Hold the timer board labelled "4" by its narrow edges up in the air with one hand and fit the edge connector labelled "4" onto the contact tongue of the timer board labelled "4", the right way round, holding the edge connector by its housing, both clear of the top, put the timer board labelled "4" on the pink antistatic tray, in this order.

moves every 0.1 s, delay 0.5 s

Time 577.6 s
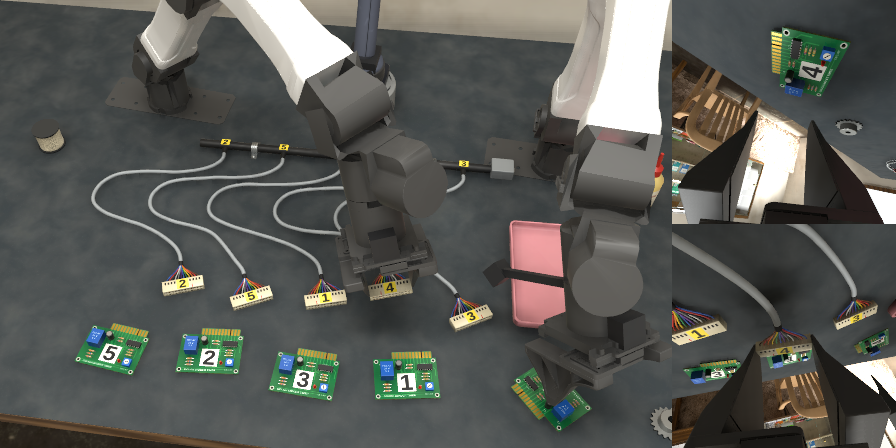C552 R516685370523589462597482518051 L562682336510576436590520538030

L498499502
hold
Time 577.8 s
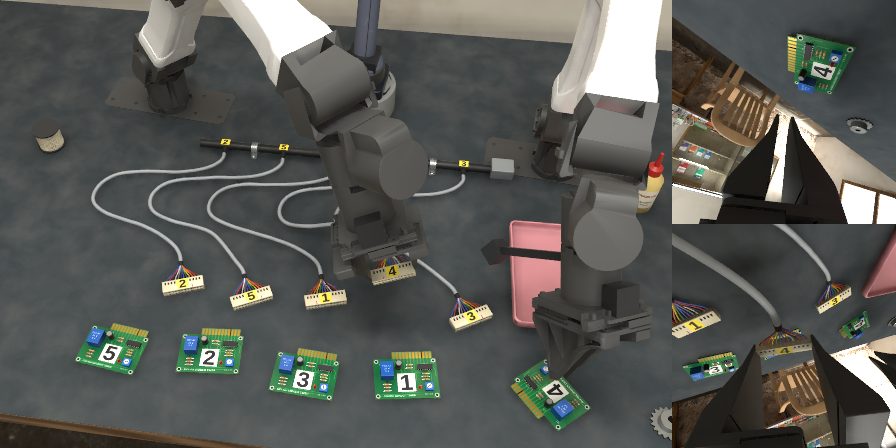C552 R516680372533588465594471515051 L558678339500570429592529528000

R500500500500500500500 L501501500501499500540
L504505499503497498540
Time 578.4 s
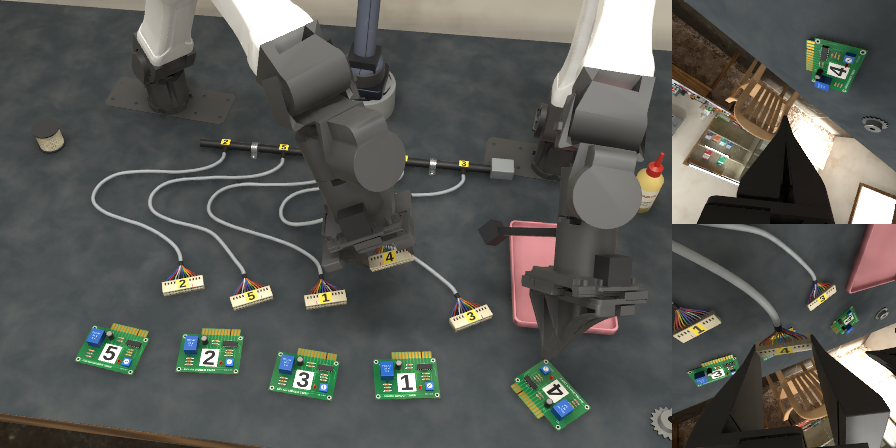C552 R516678373536587468593466513051 L556675340495566425592532523014

L518523488515486491500
L519523489515486491500
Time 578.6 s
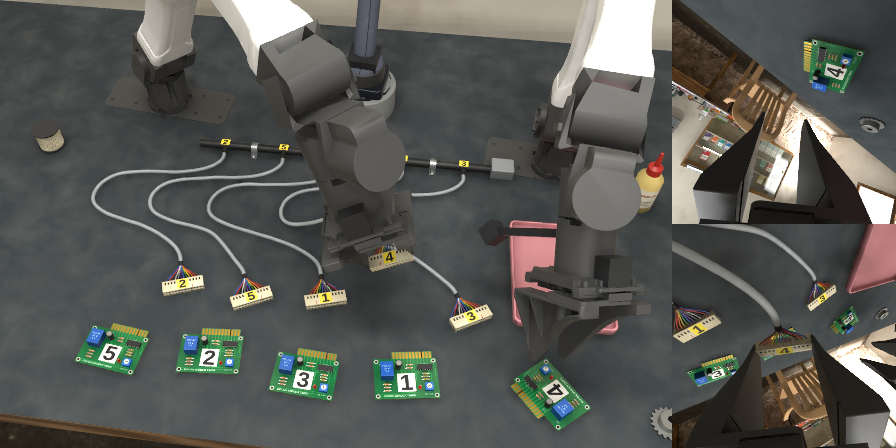C552 R516678373536587468593466513051 L558677340499569428592530526054

L518524490513488491500
L514524493510491494500
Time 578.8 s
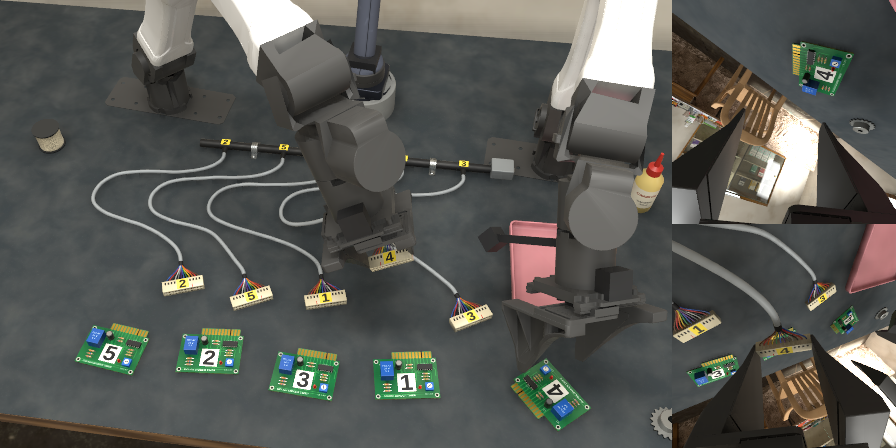C552 R516678373536587468593466513051 L560680339506574433591523534074

L509524496506494496500
L506524498504496498500
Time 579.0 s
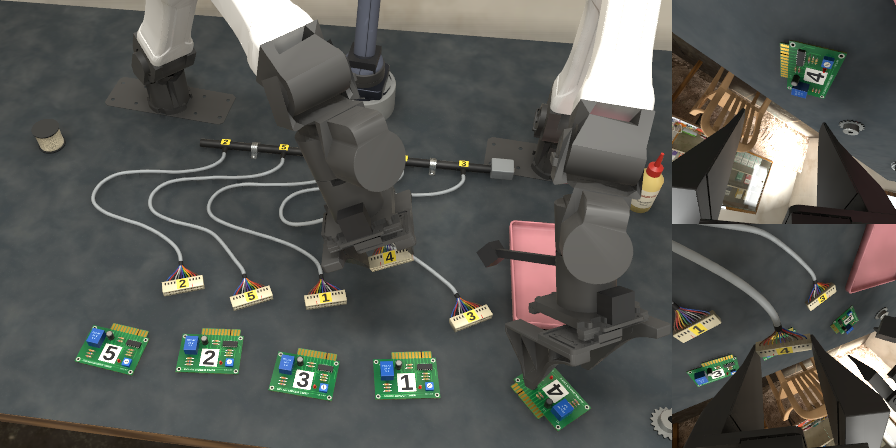C552 R516678373536587468593466513051 L562684337515579440589515542074

L504523497
L503520497501498499500
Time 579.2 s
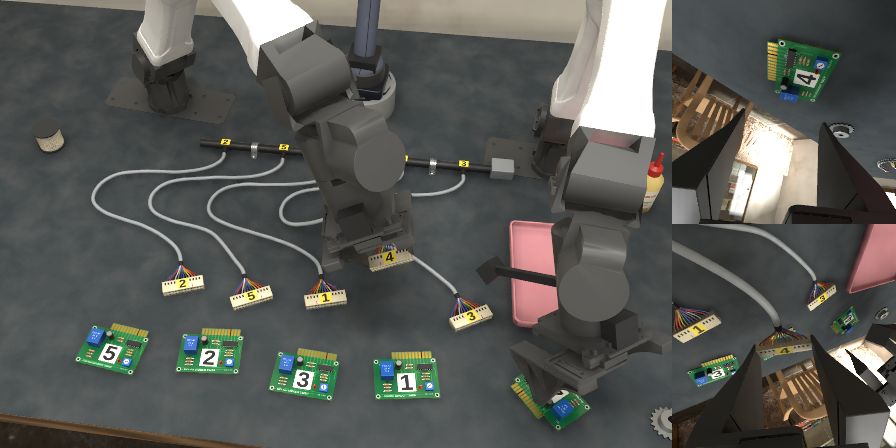C552 R516678373536587468593466513051 L565688335523583448587507550074

L503517500
L504513502
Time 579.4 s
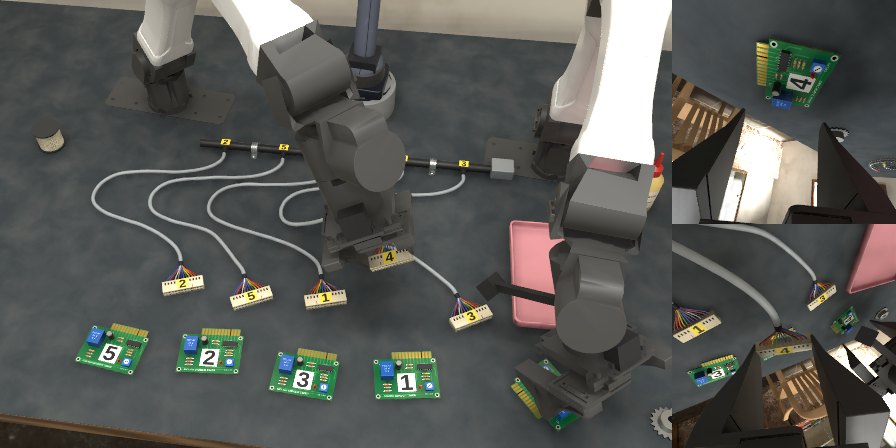C552 R516678373536587468593466513051 L567692335526584453585503553074

hold
hold
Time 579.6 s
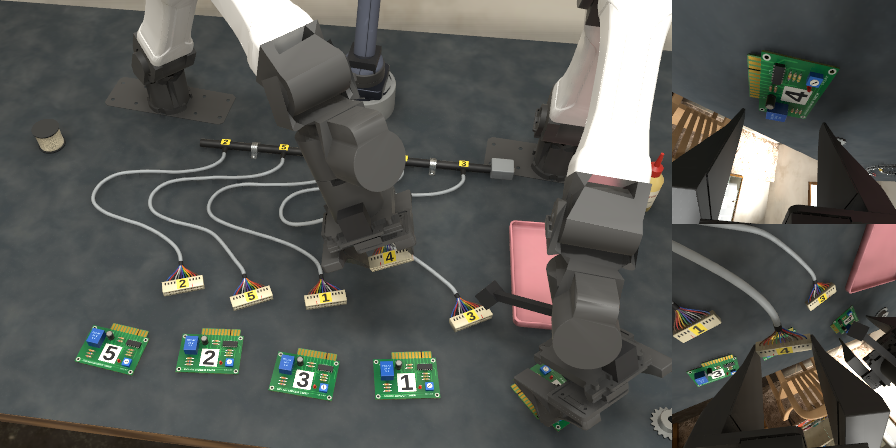C552 R516678373536587468593466513051 L567696334527585454585502553074

L504511503501499499460
L504511503501499499460
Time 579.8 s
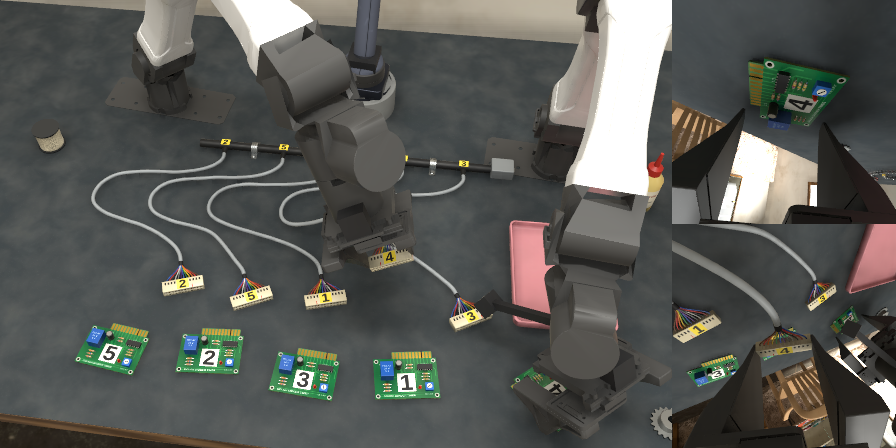C552 R516678373536587468593466513051 L567697333527584454584502554074

L504512503501499499460
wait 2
L501511501501499500460
L501511502502499500490
L501511502502499500490
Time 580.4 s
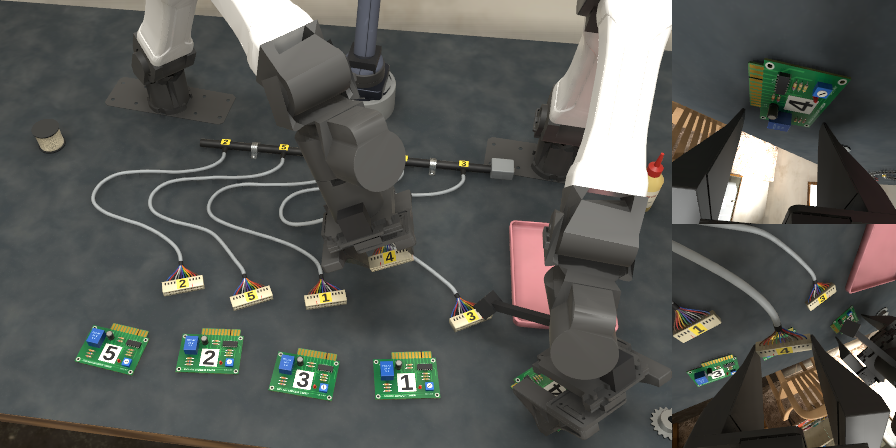C552 R516678373536587468593466513051 L567697333527584454584502554074

R500499500 L501509502502499501490
R500497501501500498500 L501504502
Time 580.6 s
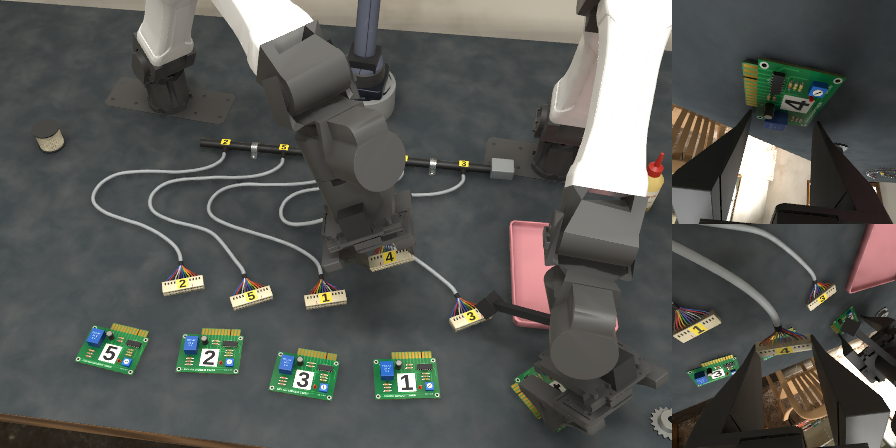C552 R516678373536587468593466513051 L567697333529584454584501554050

R499494501502501497500 L499496503501500501500
R499490504503501494500 L497485505499502502500
R498486505504502492500 L493475508495505505500
R497480506505502489500 L488466510489508507500
R498475507505503487500 L483464513486510509500
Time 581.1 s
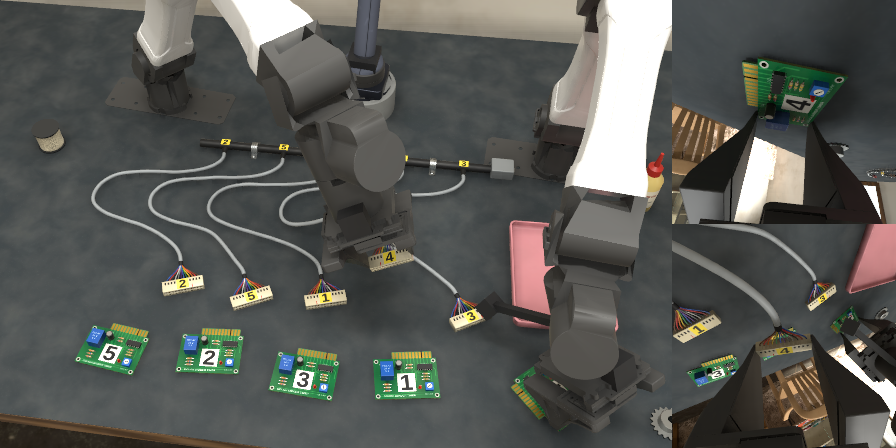C552 R516678373536587468593466513051 L567697333529584453584501554050

R499472508506503485500 L479467515484512510500
R499471509506503485500 L477469517484514511500
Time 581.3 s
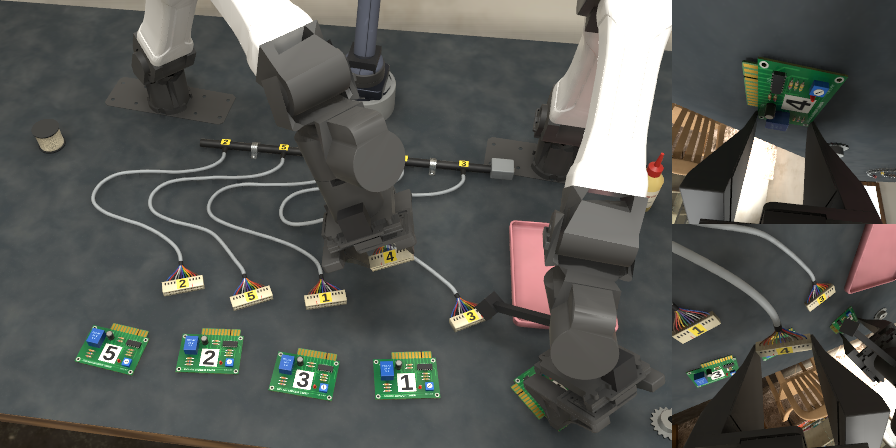C552 R516678373538587469593464513051 L567697334529584454584501554050

R499472508507503484500 L477471518483515511500
R499472509507503484500 L478471518483515511500
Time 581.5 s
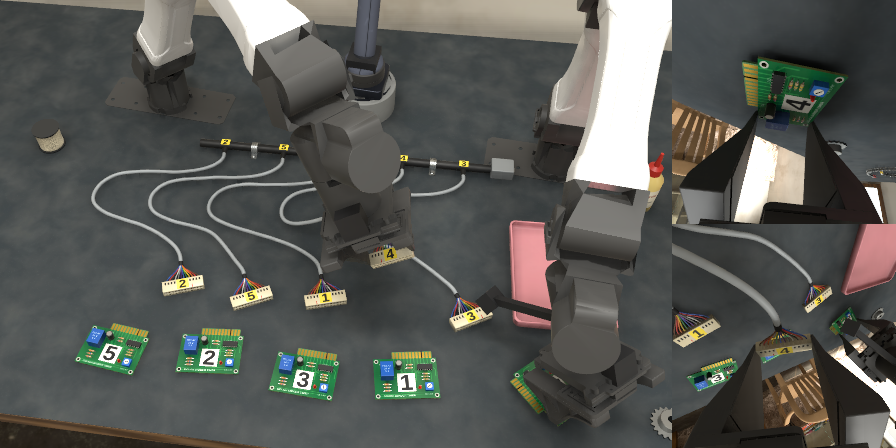C552 R516677374541587471591460511051 L566693335525584451586504551050

R498472508507503484500 L477471517483514510500
R498471509506503485500 L476470517483514510500
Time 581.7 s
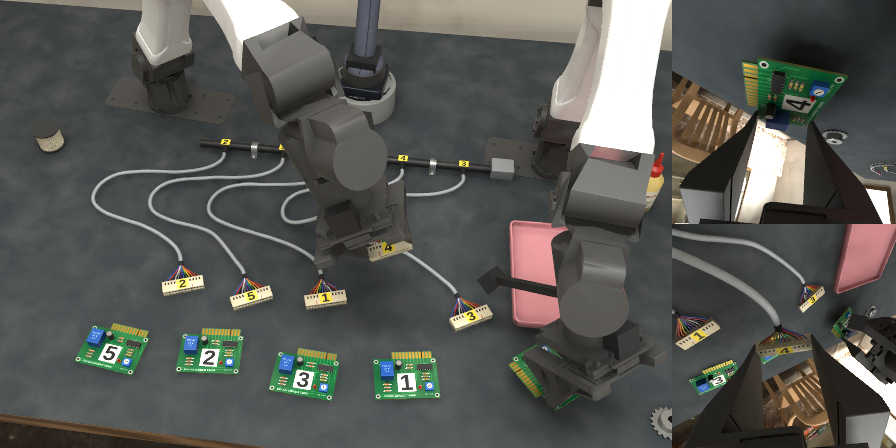C552 R515673375546584473588454508051 L564687337518580443588513546050

R498471508506503485500 L476468517483514510500
R499471509506503485500 L477468518482515511500
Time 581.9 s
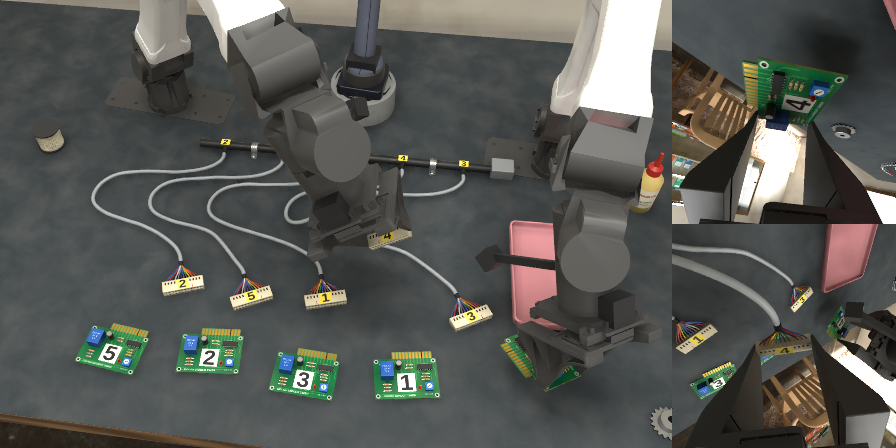C552 R515669377553581476584446505051 L560682340508575435590523537050

R499471509507503484500 L478468518482515511500
R498471509507503484500 L478469518482515511500
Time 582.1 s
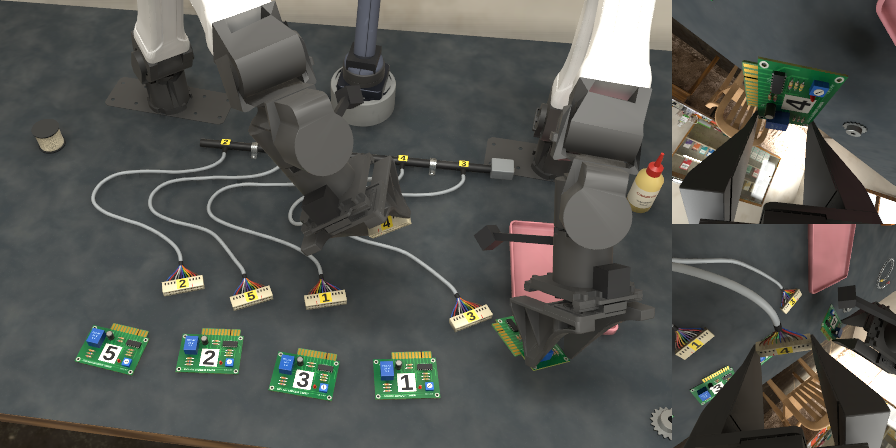C552 R515666378559578479580439500051 L556677343498569428591531527050

R498471509506502484500 L478469518483514511500
R497471509506502484500 L477469519483514511500
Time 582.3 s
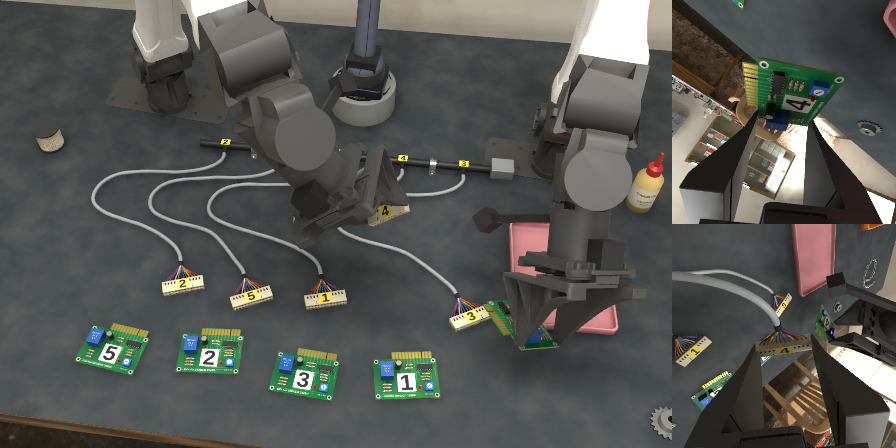C552 R515662380565574481574433497051 L552672346488561422591539517050

R497471509506502485500 L477468520482514510500
R497471509507503485500 L477468520482515511500
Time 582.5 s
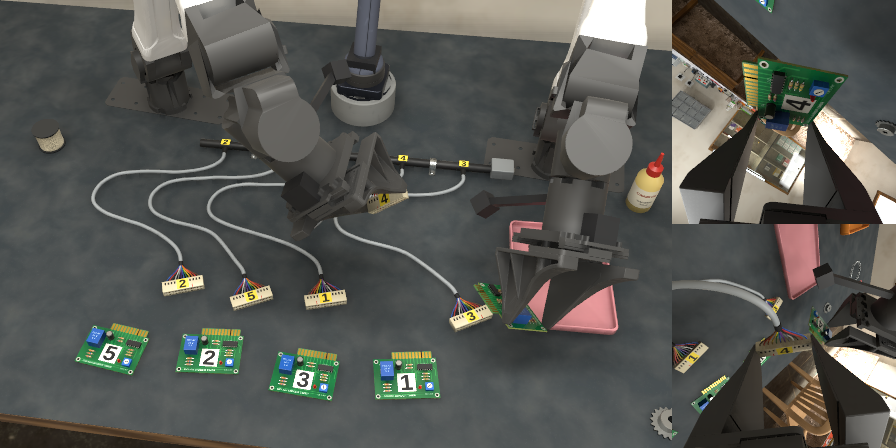C552 R515658381570569483569428492051 L549667349478552418589546505050

R497472509507503485500 L478468520482515511500
R497472510507502484500 L478468521483515511500
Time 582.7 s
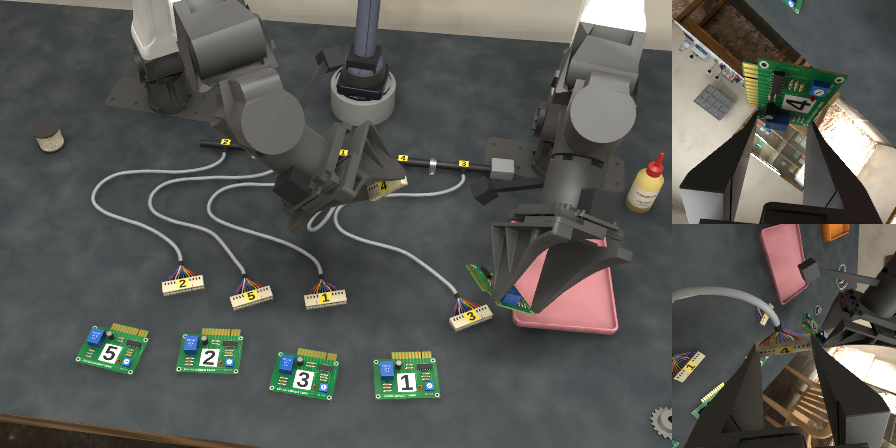C552 R514654382576563484562423488051 L546662352468543415586551494050

R497472510507502484500 L477468522483515511500
R496471510507502484500 L477468522483515512500
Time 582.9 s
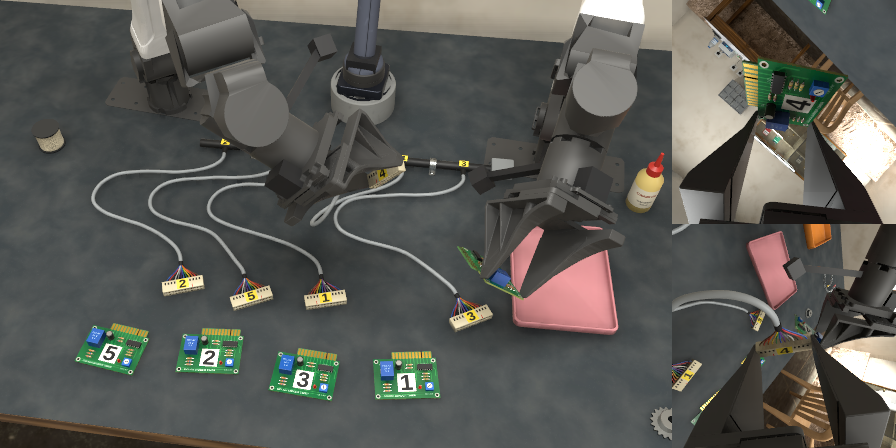C552 R514650384581557486555418484051 L542657355459532415582555482050

R496471511506502485500 L477470522483515512500
R495471511506502485500 L477471522483515512500
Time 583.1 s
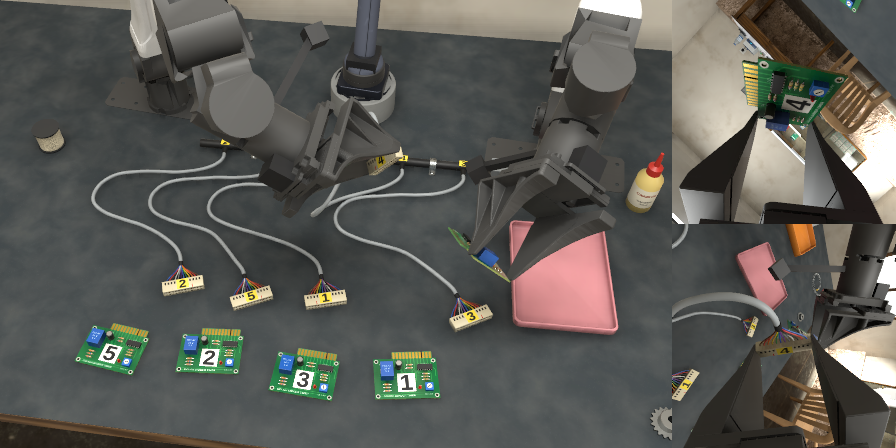C552 R514646385585551486548415480051 L539651358451521415576557470050

R495472511506502485500 L477472522484515511500
R495474510506502485500 L477472522484515511500
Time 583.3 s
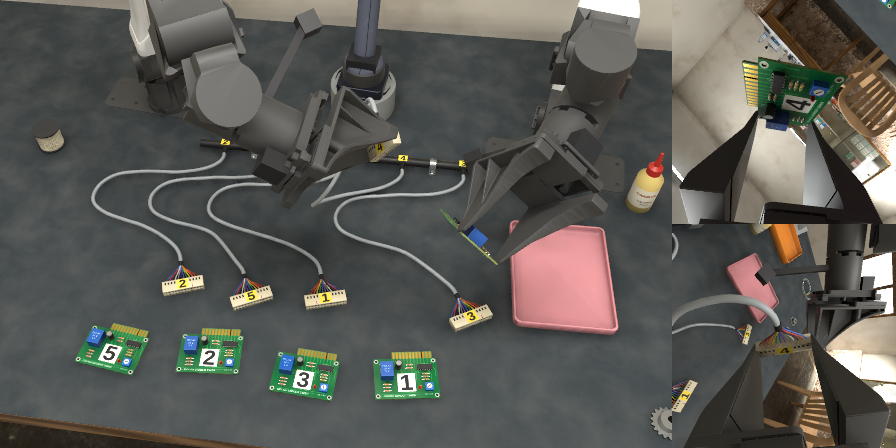C552 R514642386589544487541412475051 L535646361443510418570558458050

R495477510506501487500 L477474521485515511500
R496480509505501489500 L479478520487513510500
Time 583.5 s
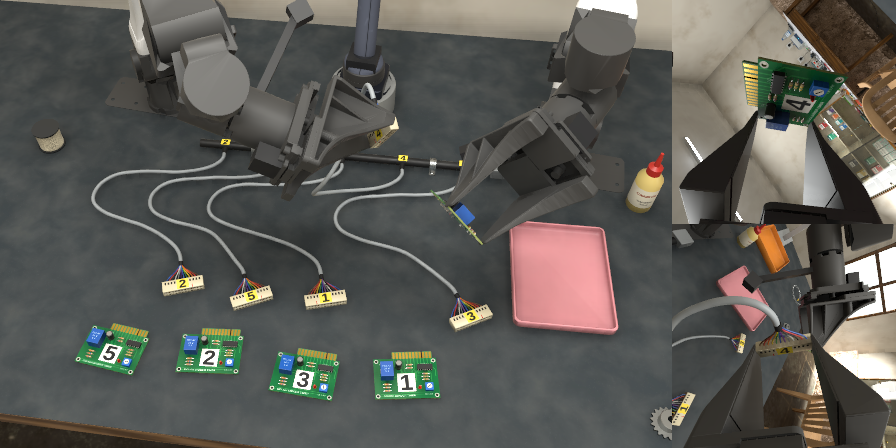C552 R513638387592537487532410471051 L531641365436498423562558447050

R496484508503500492500 L484483517490511508500
R496488507502500494500 L489488513492508505500
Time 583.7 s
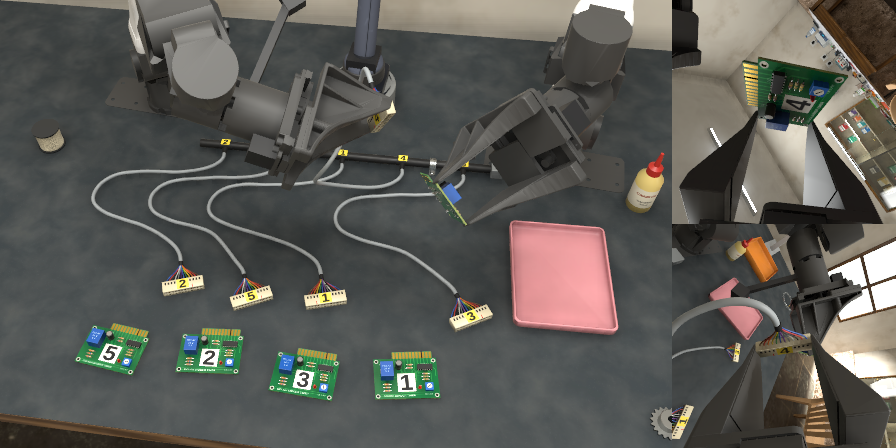C552 R513634389595530487525409467051 L528636368431487429554556437050

L494493508
hold
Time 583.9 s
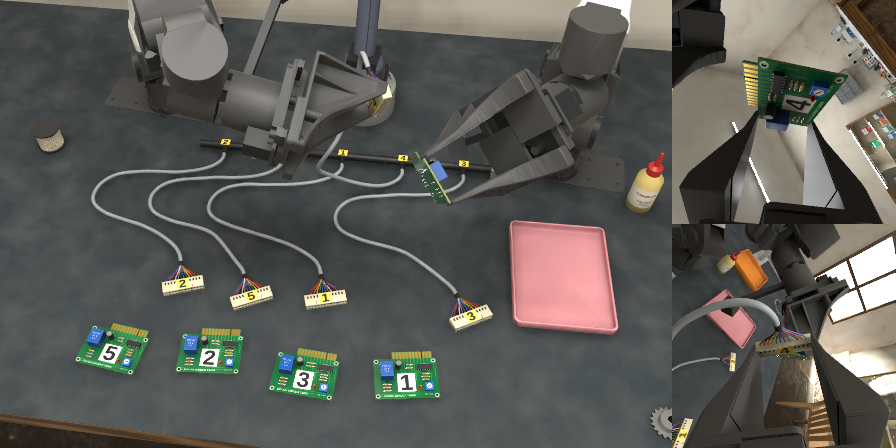C552 R512630390596523486516408463051 L524631372426476437545553428050

hold
hold
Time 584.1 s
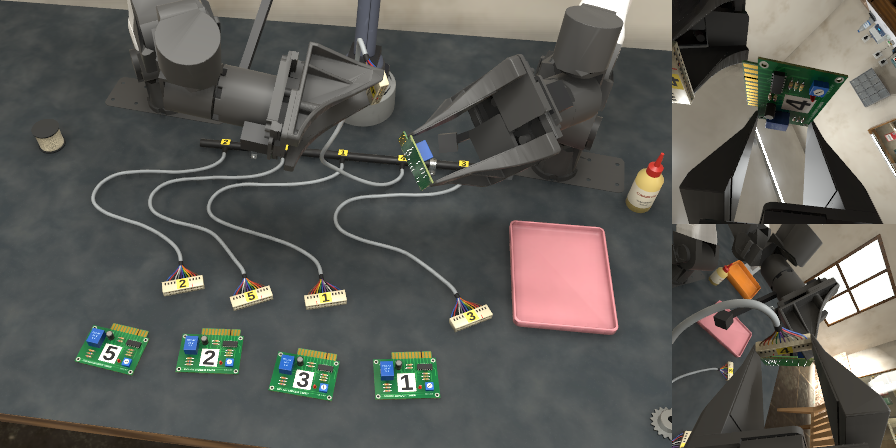C552 R512628391597518486511409460051 L521628374424468444537549421050

R499499502500500499500
R501503501501500498500
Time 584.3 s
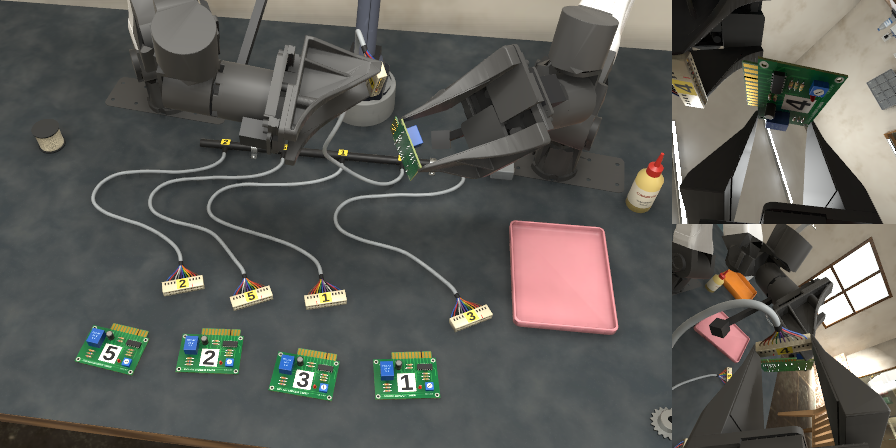C552 R512626392598515486508409459051 L519625376422463449532546418050

R504509498503501498500
R506514495505501498500
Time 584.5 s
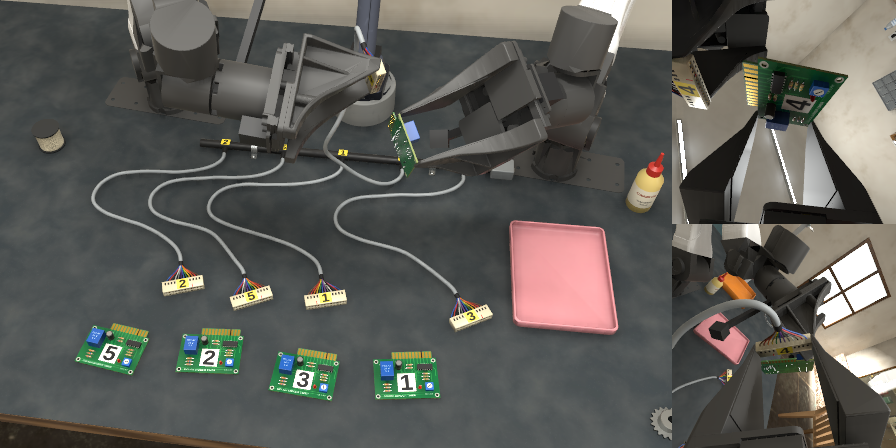C552 R512626392598515486508409459051 L519625376422463449532546417050

R508518492505501498500
R509520491505501499500
R508517492504501499500
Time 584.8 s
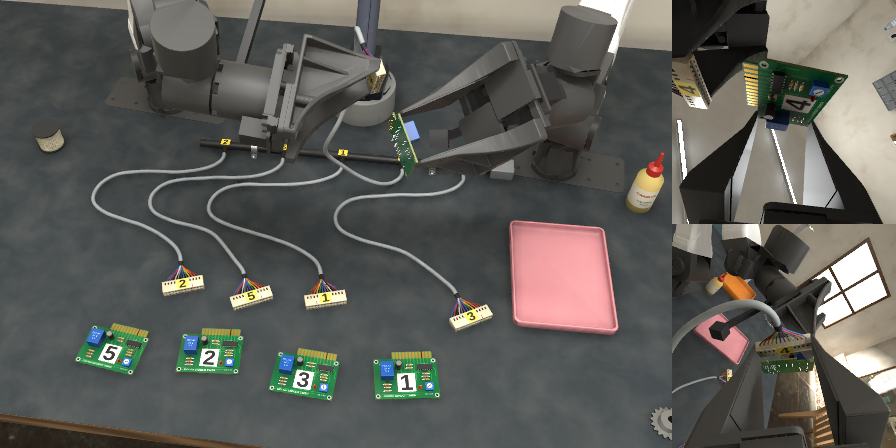C552 R512627392598515486508409458051 L519625376422463449532546417050

R506512493
hold
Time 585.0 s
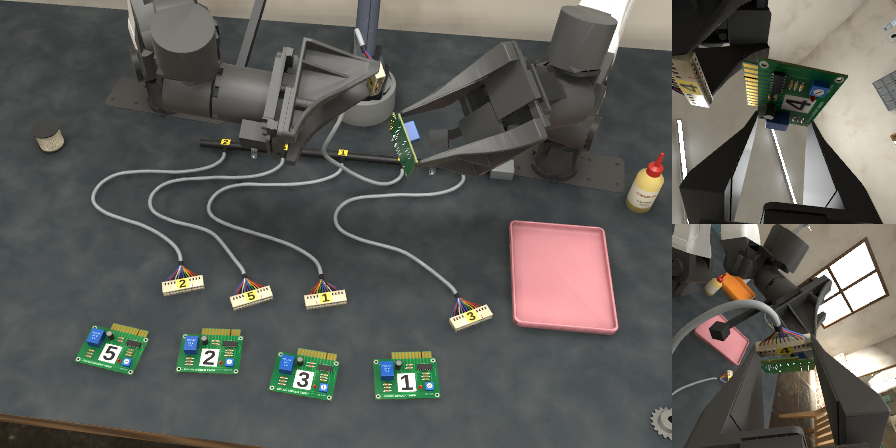C552 R512628391598513486506410457051 L519625376422463449532546417050

hold
hold
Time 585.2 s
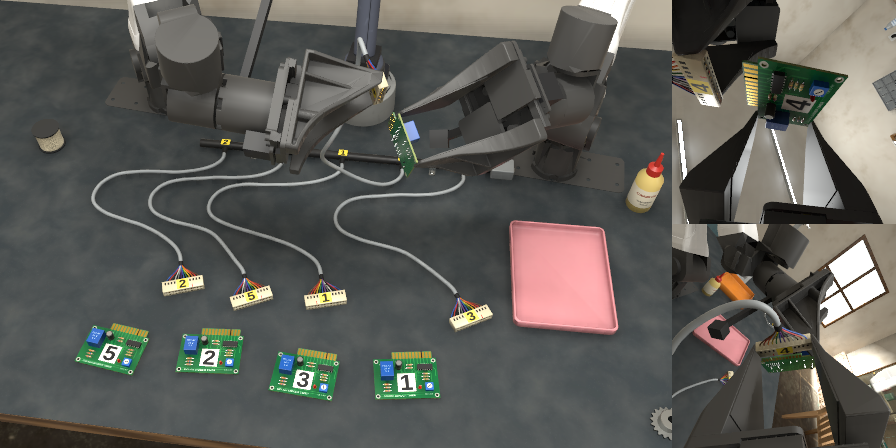C552 R514631390598513486505411455051 L519625376422463449532546417050

hold
R502504498 L497498504499502502500
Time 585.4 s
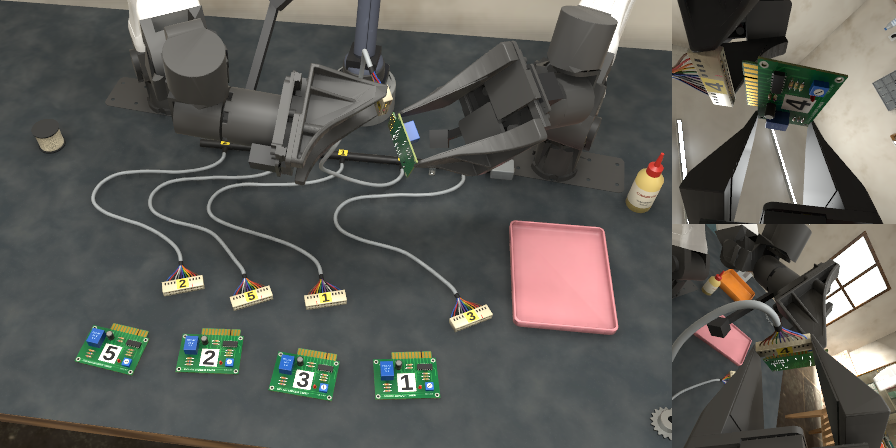C552 R515632389598512485504411454051 L519625376422463449532546417050

L496497505
R502503498501501500500 L496496505
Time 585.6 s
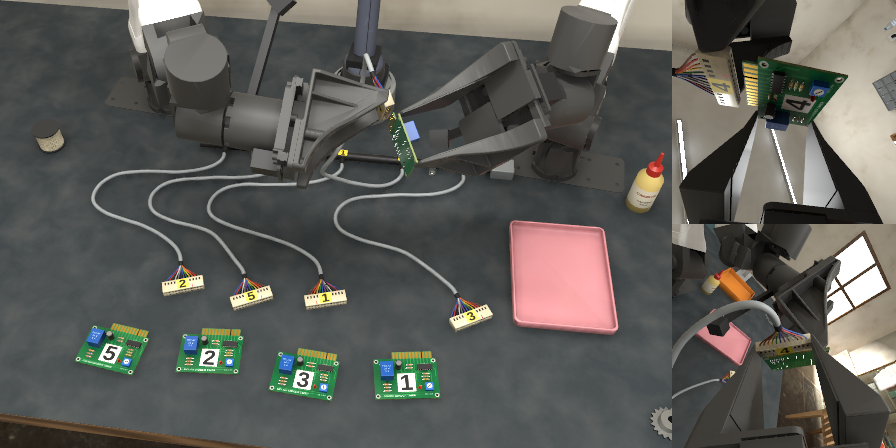C552 R515633388598512485504411454051 L519625376422463449532546417050

R502502498 L497496504500501503500
R502504497501502500500 L498495505499501503500
R502506497502502501500 L497493507498502503500
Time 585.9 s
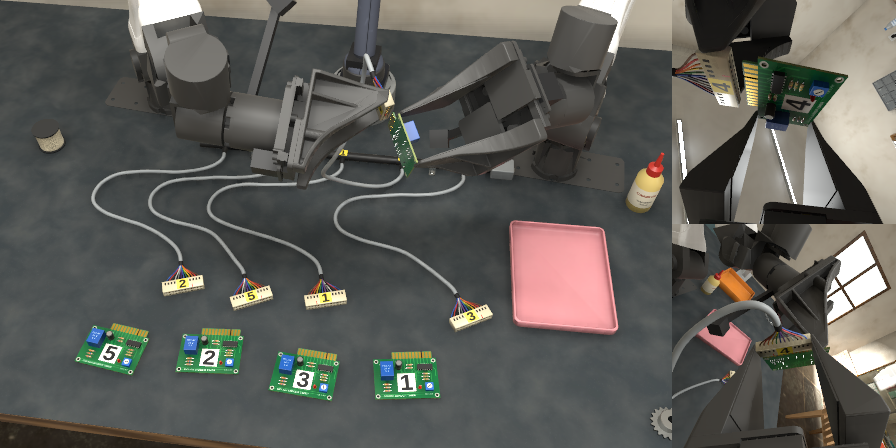C552 R515633388598512485504411454051 L519625376422463449532546417050

R501508494503503502500 L496491510498504503500
R501510493503504502500 L496490512497506503500
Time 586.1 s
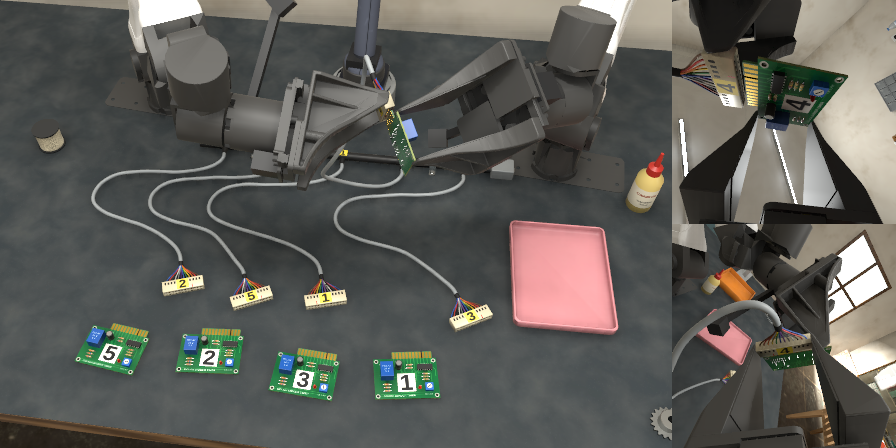C552 R515633388598512485504412453051 L518625377422462450530546417050

R502510493503504502500 L497489512
R502510493 L497489512
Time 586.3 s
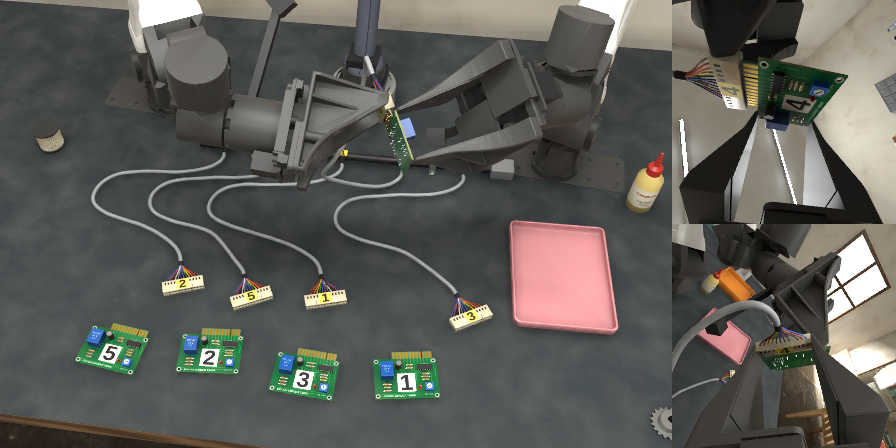C552 R515633388598512485504411454051 L518625377422462450531547417050

hold
hold
